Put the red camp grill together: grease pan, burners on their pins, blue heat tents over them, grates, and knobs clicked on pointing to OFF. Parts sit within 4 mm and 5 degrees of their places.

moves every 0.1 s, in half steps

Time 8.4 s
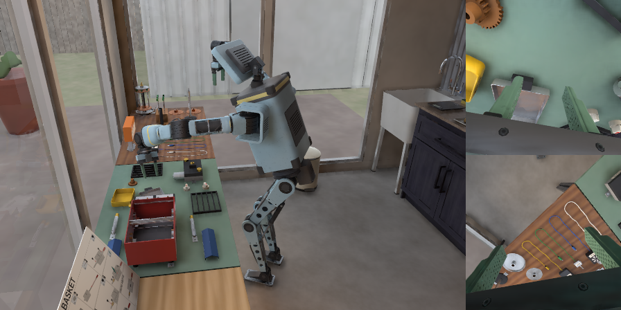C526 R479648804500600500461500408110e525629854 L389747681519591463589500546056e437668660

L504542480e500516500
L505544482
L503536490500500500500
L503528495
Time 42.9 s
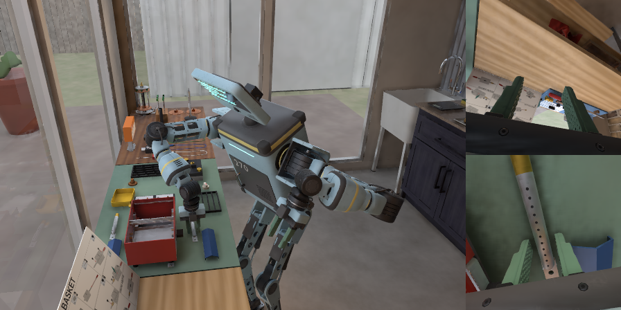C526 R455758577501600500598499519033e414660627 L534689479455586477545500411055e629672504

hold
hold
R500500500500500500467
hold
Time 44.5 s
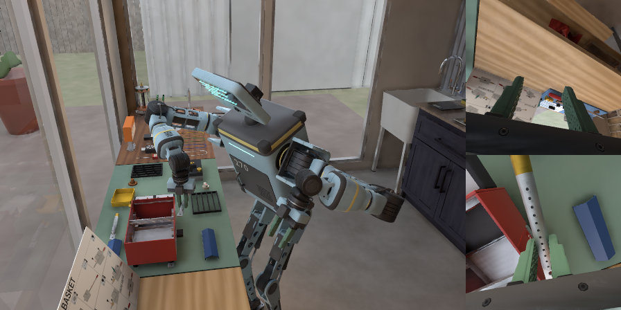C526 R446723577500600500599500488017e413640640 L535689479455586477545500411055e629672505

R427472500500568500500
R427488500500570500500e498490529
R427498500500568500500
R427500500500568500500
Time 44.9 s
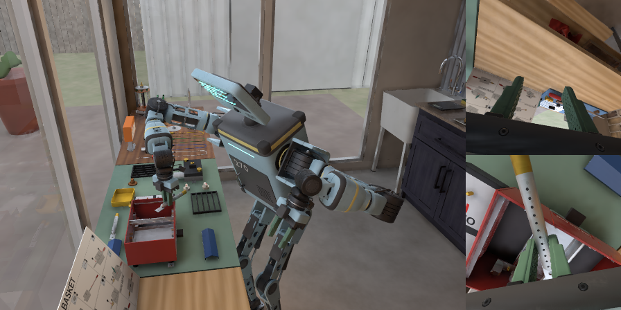C526 R428720577501600499576499434017e412638648 L535689479455586477545500411055e629673504

R424500501502570501500
R421502502502572501500e499500511
R426502502499568502500e499500506
R437502502499560502500e498504503
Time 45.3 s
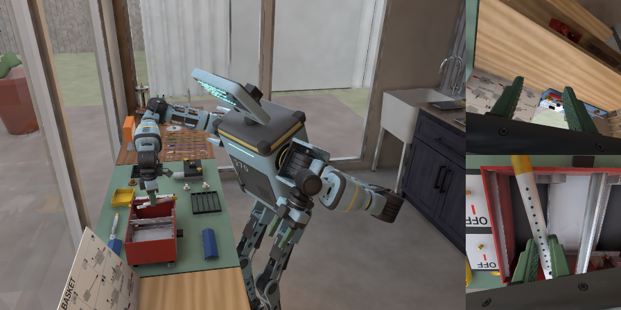C526 R411720578500600499532500405017e412639650 L534689479455586477545500411055e629672504

R452502501500546500500e498506499
R472506501500526500500e498506495
R487500499499512502500
R496498500
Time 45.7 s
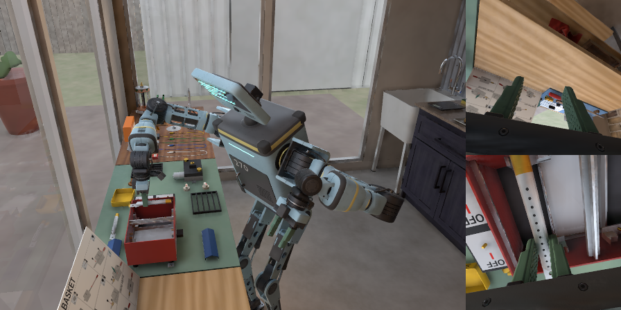C526 R406720578499600499514499401017e412640650 L534689479455586477545500411055e629672504

hold
hold
R501502498501500498500
R505504496
R507510495
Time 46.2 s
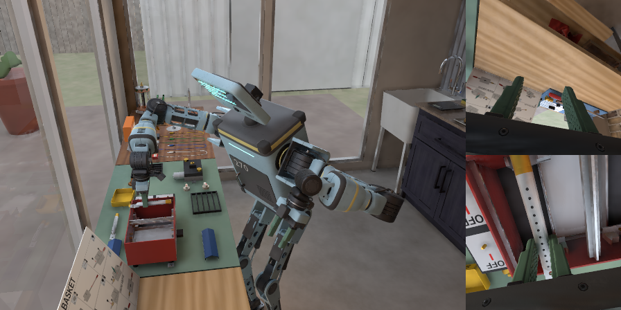C526 R406721577500600500514500401017e411640650 L534689479455586477545500411055e629672504

R509516496498498499500
R508528498
R504540497
R503548499
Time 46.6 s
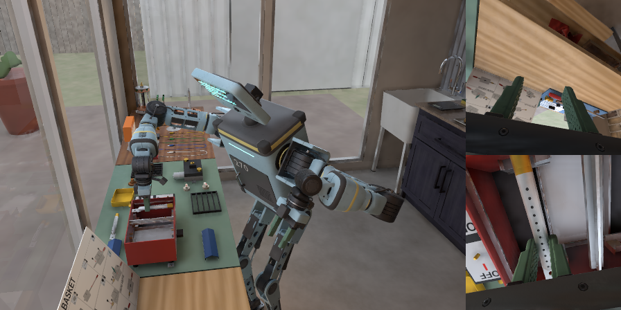C526 R407727577500600499514499401017e411643648 L535689479455586477545500411055e629672504

R500548500
R500544500
R500540500e500512488
R502530501e499510493
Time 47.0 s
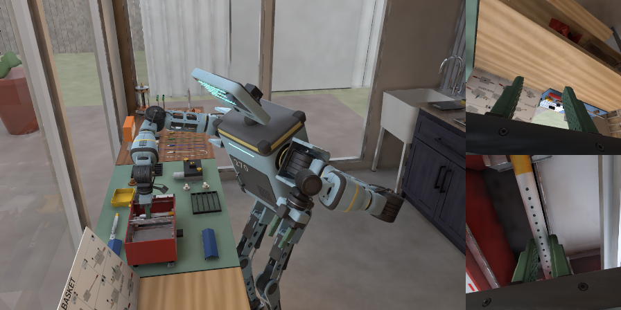C526 R407737577500600499514499401017e410648646 L534689479455586477545500411055e629672504

R500520500e498512495
R500514500e499508497
R500508500
hold
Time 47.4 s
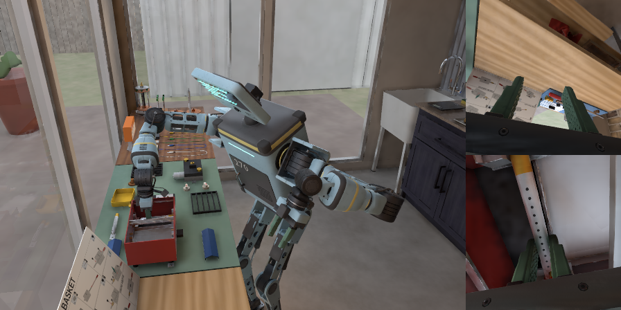C526 R407741577500600499514499401017e410650645 L534689479455586477545500411055e629672505

hold
hold
R502502501501500498514
hold
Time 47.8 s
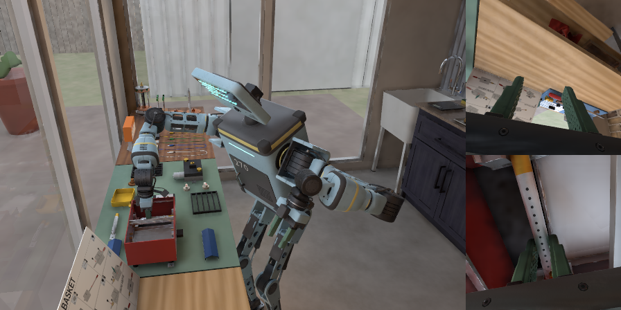C526 R407741577500600499514499401024e410650645 L534689479455586477545500411055e629672505

hold
hold
R500498500
R500486500
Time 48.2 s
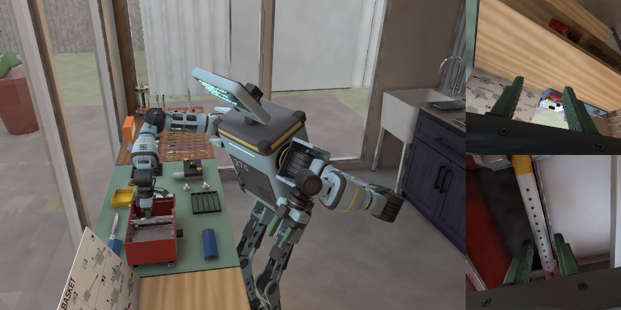C526 R408741577500600499514499401031e410650645 L534689479455586477545500411055e629672505

R498466499
R498438499
R499418502500504500506
R497414501500512500500e508454518
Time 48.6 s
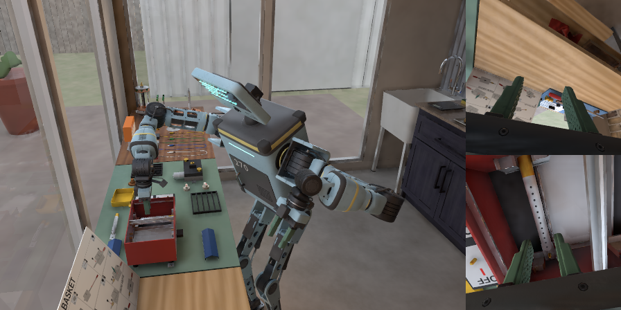C526 R407726577500600499512499401037e411644648 L534689479455586477545500411055e629672505

R493424501500524500500e510460515
R487450502500540500500e507474508
R482476504501552498500e504486505
R477490503500562500500e505484498
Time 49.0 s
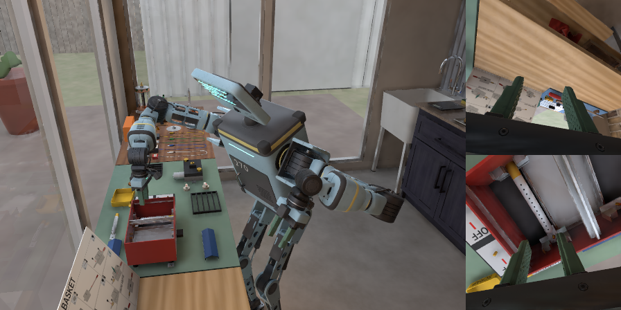C526 R405716577500600499485499401037e412637650 L535689479455586477545500411055e629672504

R478504506500570500500e502494497
R476502502500574500500e495512504
R476506505501574498500e493520505
R476504505500574500500e498504499
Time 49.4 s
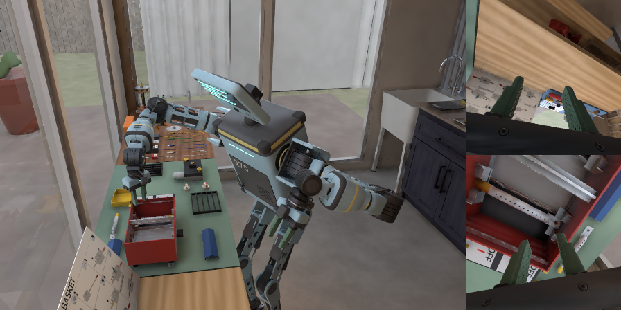C526 R400717578500600499435499424037e412639651 L535689479455586477545500411055e629672504

R476502505500574500500e498504499
R477504503500574500500e495514502
R476506505500574500500
R475500504500574500500
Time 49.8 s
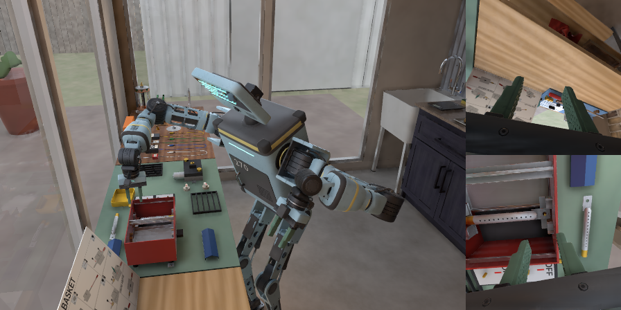C526 R394718579499600499402499478037e411640651 L534689479455586477545500411055e629672505

R476504505500574500500
R476504505500574500500e496510500
R477504503500574500500e496512500
R478504506500570500500
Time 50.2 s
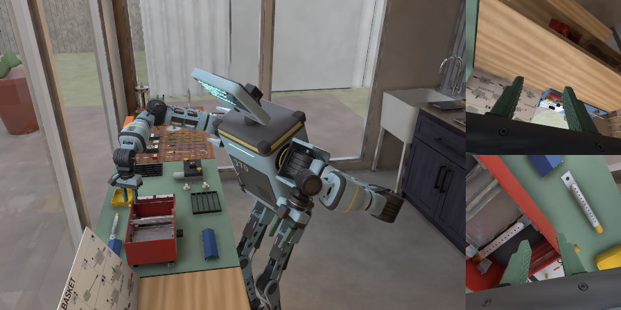C526 R389719580499600500406500534037e411642651 L534689479455586477545500411055e629672504

R479500504500568500500
R477502503500570500500
R477504503500572500500e497516498 Le500498500
R476504505500574500500
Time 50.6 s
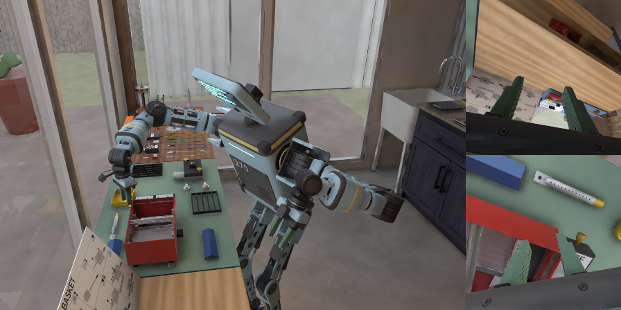C526 R384719581499600500432499573037e410643650 L535689479455586477545500411055e629672504

R476504505500574500500
R477504503500574500500
R477504503500574500500
R476504505500574500500e497514501
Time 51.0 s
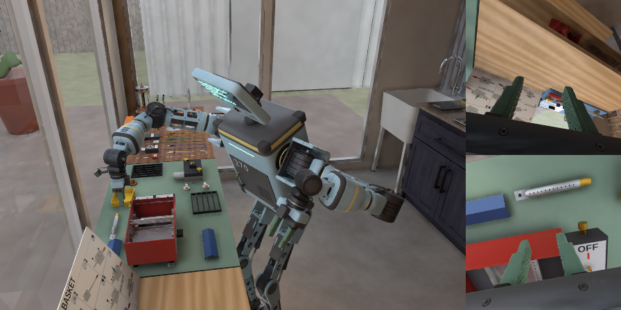C526 R379720582500600500489499599037e410644649 L535689479455586477545500411055e629672504

R476506505500574500500
R476512507500574500500
R476516502500574500500
R477526503500574500500
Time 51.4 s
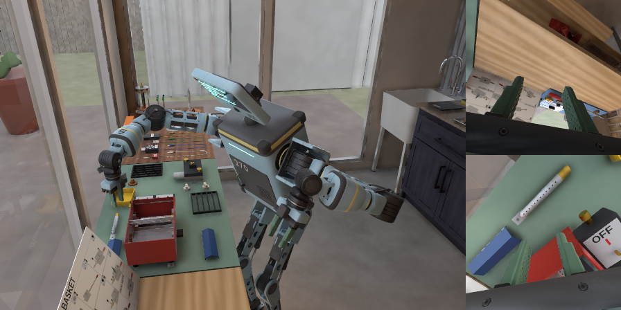C526 R373723583500600501545499589037e410647648 L535689479455586477545500411055e629672504

R477532503500574500500e497528494
R477532503500572500500
R478532506500568500500
R479534504499568502500
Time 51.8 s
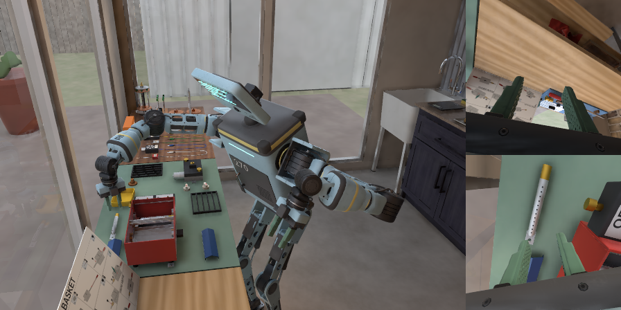C526 R368730584500600501585499553037e409653646 L534689479455586477545500411055e629672504

R479536504499568502500
R482538504500556500500
R486538501500542500500
R493532501500524500500
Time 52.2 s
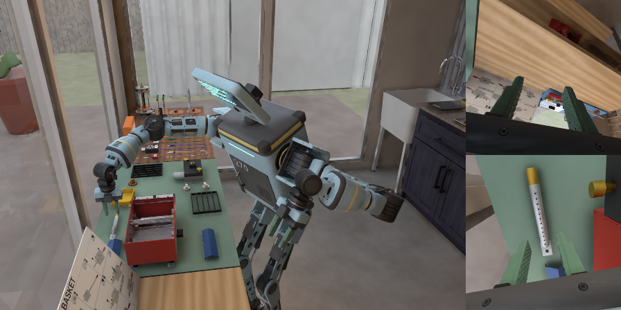C526 R365739585500600500599500517037e409658642 L534689479455586477545500411055e629672504

R497522501500510500500
R499510502499504502500
hold
hold
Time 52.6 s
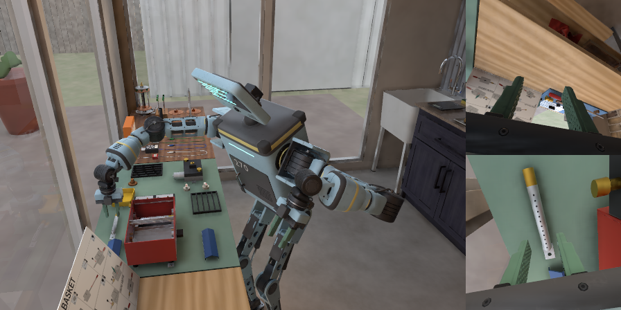C526 R365741585500600500599500514037e409659642 L535689479455586477545500411055e629672504

hold
R499508497500500500496
R498518495
R500532491
R501544489
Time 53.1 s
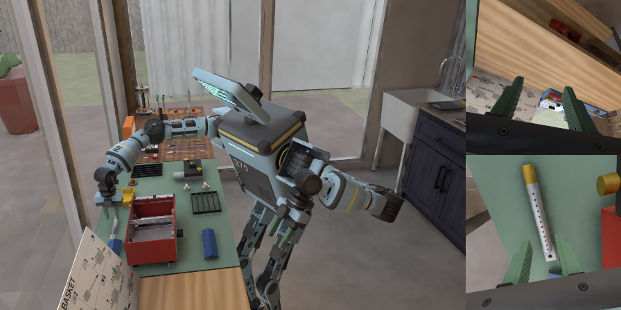C526 R364745584500600500599500514033e410662640 L535689479455586477545500411055e629672504

R501546489
R498542492499500497500
R499538493
R501534498500500500500
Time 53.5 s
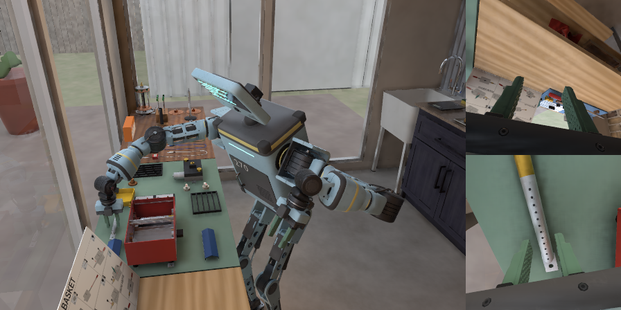C526 R364754582501600500599499514033e411670636 L534689479455586477545500411055e629672504

R501522498
R500512500
hold
hold
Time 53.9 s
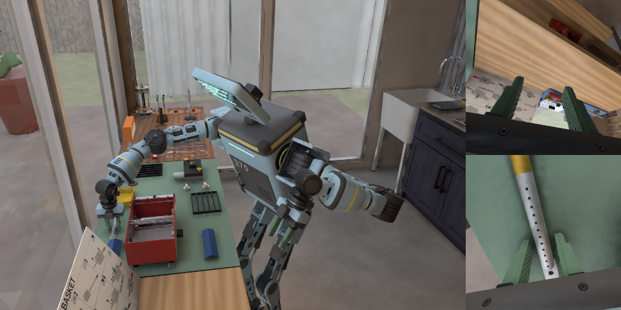C526 R365758582501600500599499514033e412672635 L534689479455586477545500411055e629672504

hold
R500500500500500500467
hold
hold
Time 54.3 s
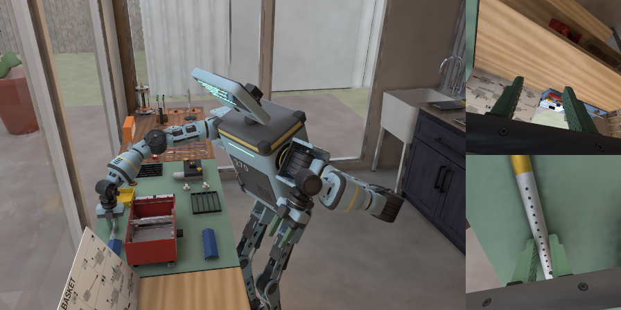C526 R365758582501600500599499514017e412672635 L534689479455586477545500411055e629672504

hold
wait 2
R500492500
R500478500
R497454501
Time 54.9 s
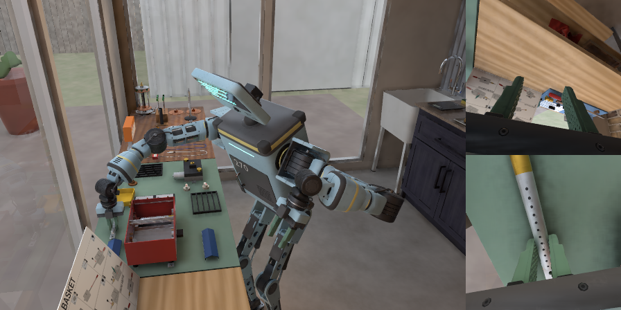C526 R365756582501600500599499514017e411671635 L534689479455586477545500411055e629672504

R499432502
R502416501500492500500
R503406504500478500500
R505412507500464500500
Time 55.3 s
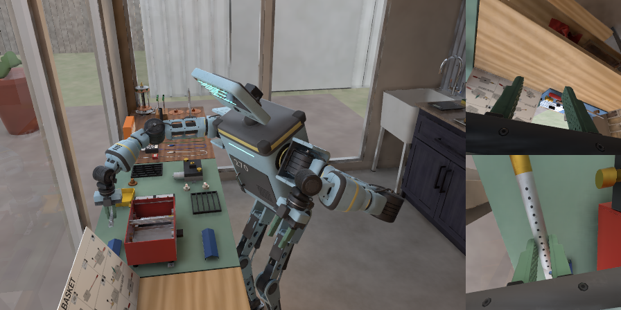C526 R365738583500600500598500522017e410659640 L534689479455586477545500411055e629672504

R506428510502452501500
R508442511502442501500e500462521
R508448514501432498500
R508458514501430498500
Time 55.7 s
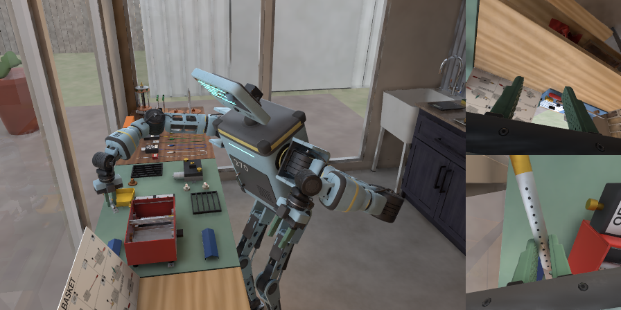C526 R366724585500600500579500561017e409651646 L534689479455586477545500411055e629672504

R508470514500432500500
R509482512500432500500
R508490514500430500500
R508496514500430500500
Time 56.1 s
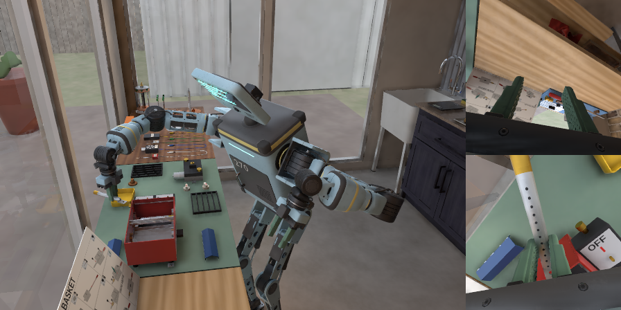C526 R368719588500600500536499593017e409649651 L534689479455586477545500411055e629672504

R509498512500432500500
R509500512500432500500
R508500514500430500500e499496518
R508498514500428500500
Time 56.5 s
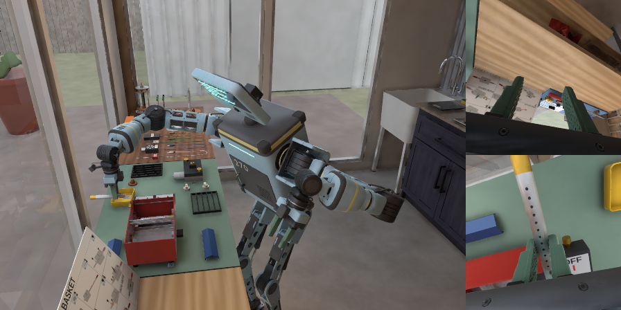C526 R370719591500600500484500599017e409649656 L534689479455586477545500411055e629672504

R508496514499428502500
R508498514499430502500
R508498514500432500500
R509500512502432501500
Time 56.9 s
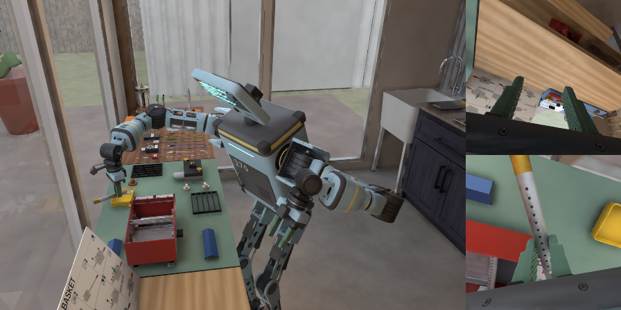C526 R372719594500600500436500577017e408650661 L534689479455586477545500411055e629672504

R509498512502428501500
R510498515500430500500e502498522
R508498514500432500500e502494517
R507498513500432500500
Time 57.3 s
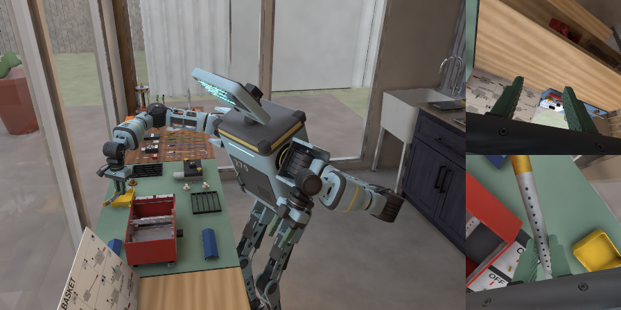C526 R374718597499600500406499533017e409650665 L534689479455586477545500411055e629672504

R509500512500430500500
R509500512500430500500
R508498514500432500500
R508498514500432500500
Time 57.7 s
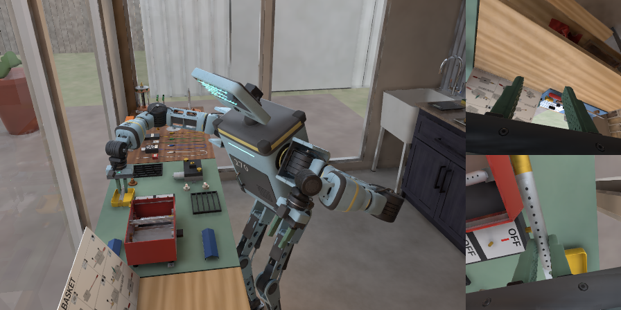C526 R376718600499600500402499480017e409651669 L534689479455586477545500411055e629672505

R510498515500430500500
R511498513500428500500e502500517
R509498512500432500500e503496515
R508498511500434500500
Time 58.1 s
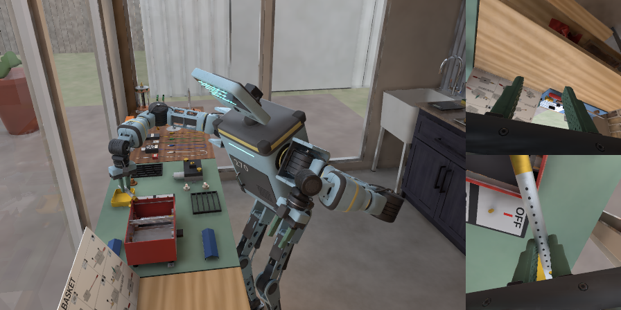C526 R378718603499600500426499433017e409651673 L534689479455586477545500411055e629672505

R507498513500430500500
R508500514500434500500
R508498511500444500500
R505498507500458500500
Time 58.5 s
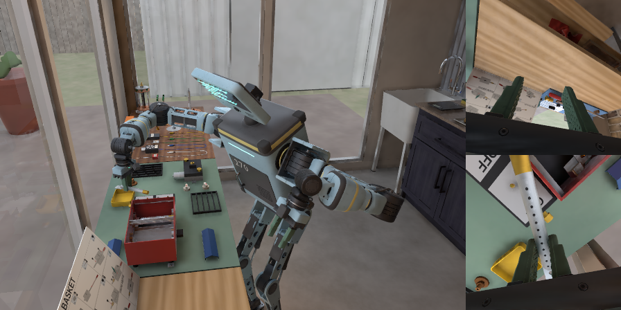C526 R380718606500600499466499406017e409653676 L534689479455586477545500411055e629672505

R504498505500474500500
R503500504501486498500
R501500503501494498500
R500500500500498500500
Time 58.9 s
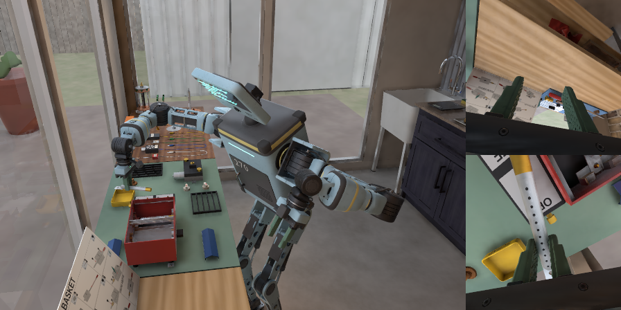C526 R380718607500600500479500402017e410653677 L534689479455586477545500411055e629672505

hold
hold
B500502504
B499507516
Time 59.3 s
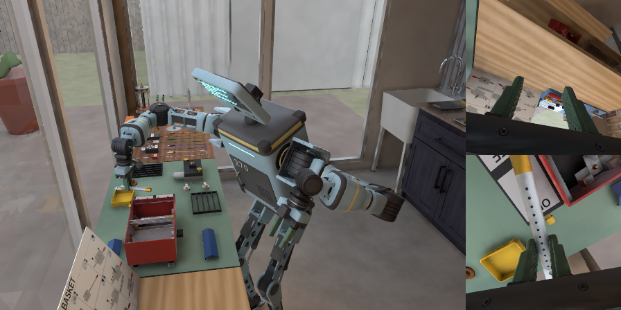C526 R381718605500600499480499402017e410653676 L536689479455586476546500411055e630672505

B497514533
B496521548
B495526559
B495528564
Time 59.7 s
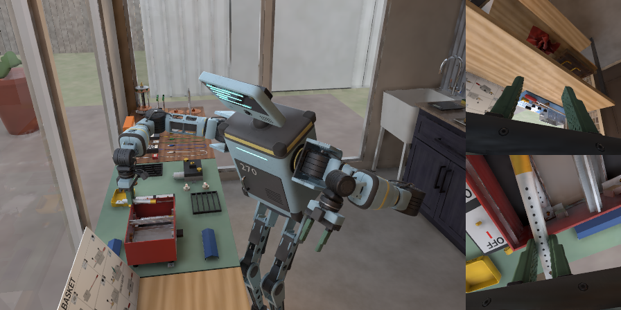C526 R393718574500600500496500400017e410653653 L566689473460586470560500420055e651672512

B495528563
B495526559
B496521549
B497515535
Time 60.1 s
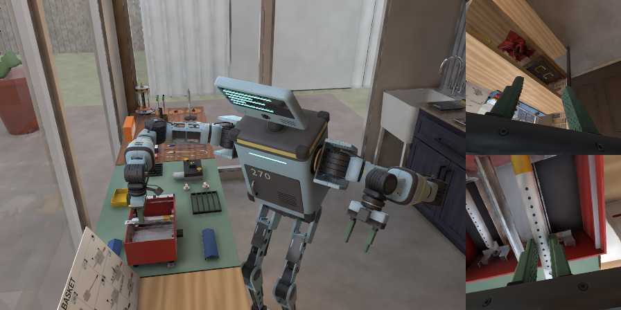C526 R411718543500600500513500401017e415653621 L599689473465586464572500431055e677672527

B499507517
hold
hold
hold
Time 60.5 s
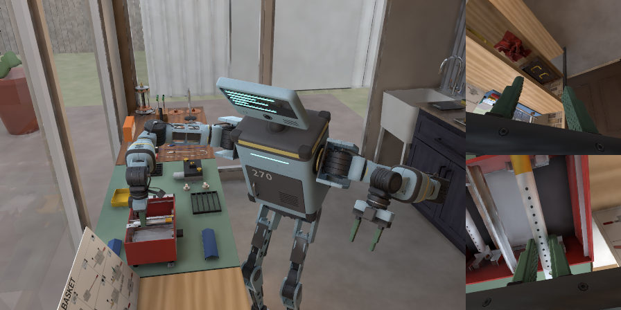C526 R412718540500600500514500401017e416653616 L601689473466586463573500432055e681672530

hold
hold
hold
hold
